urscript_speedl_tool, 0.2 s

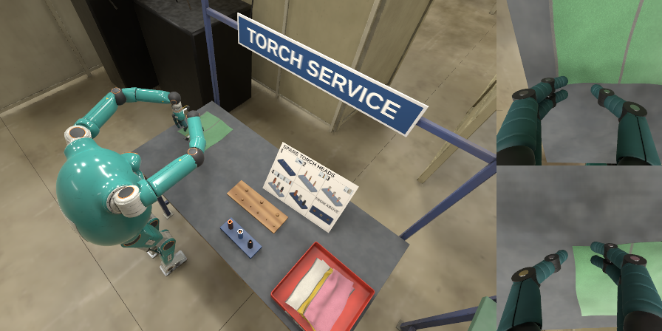R -295 1256 1042, -1 100 0, -70 -1 71, 34, tips 0 -26 146, 12 25 147, -12 25 146. L -421 1259 1195, 0 100 -1, 70 0 -71, 34, tips 0 26 146, 12 -25 147, -12 -25 146. Base. Camera 2166, 0 82 58, 100 0 0

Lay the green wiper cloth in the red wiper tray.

speedl(in_tool([-0.080, 0.053, 0.085, 0.00, 0.00, 0.00]), a=5) # right
rq_move(186) # right
set_thumb([0.000, 0.000, 0.000]) # right
set_index([0.000, 0.000, 0.000]) # right
set_middle([0.000, 0.000, 0.000]) # right
speedl(in_tool([0.029, -0.036, 0.075, 0.00, 0.00, 0.00]), a=5) # left
rq_move(186) # left
set_thumb([0.000, 0.000, 0.000]) # left
set_index([0.000, 0.000, 0.000]) # left
set_middle([0.000, 0.000, 0.000]) # left
set_base([0.000, 0.000, 0.00])
